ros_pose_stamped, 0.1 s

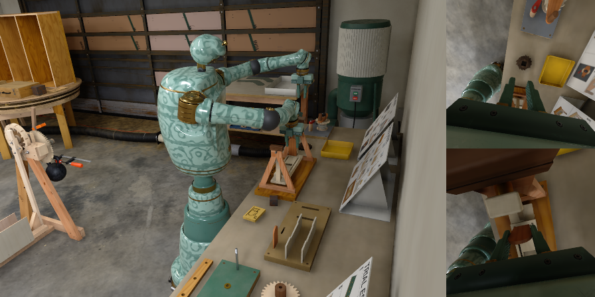R 450 116 137, 6 20 -98, 96 -28 0, 40. L 500 410 306, 0 0 -100, 96 -28 0, 24. Base. Camera 438 -1552 872, -19 89 -41, 98 17 -7
right_pose: {position: {x: 0.4498, y: 0.1162, z: 0.1374}, orientation: {x: -0.795, y: -0.597, z: -0.084, w: 0.061}}
right_gripper: {position: 0.0401}
left_pose: {position: {x: 0.4996, y: 0.4097, z: 0.3056}, orientation: {x: -0.801, y: -0.598, z: -0.002, w: 0.001}}
left_gripper: {position: 0.0238}
base: {forward: 0.0000, left: 0.0000, turn_left: 0.000}

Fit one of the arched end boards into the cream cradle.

right_pose: {position: {x: 0.4516, y: 0.1146, z: 0.1359}, orientation: {x: -0.796, y: -0.597, z: -0.084, w: 0.061}}
right_gripper: {position: 0.0301}
left_pose: {position: {x: 0.4996, y: 0.4100, z: 0.3055}, orientation: {x: -0.801, y: -0.598, z: -0.002, w: 0.000}}
base: {forward: 0.0000, left: 0.0001, turn_left: 0.000}
